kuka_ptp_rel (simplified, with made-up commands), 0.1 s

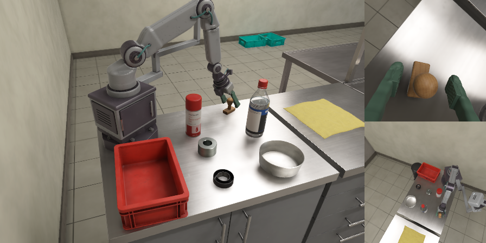R joints -62 59 112 -6 -19 167, 225 430 875, 19 43 -88, 97 -19 12, 65. Camera 729 -548 1488, -53 64 -56, 78 63 -1

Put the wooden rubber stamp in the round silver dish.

GRIP(25.6)
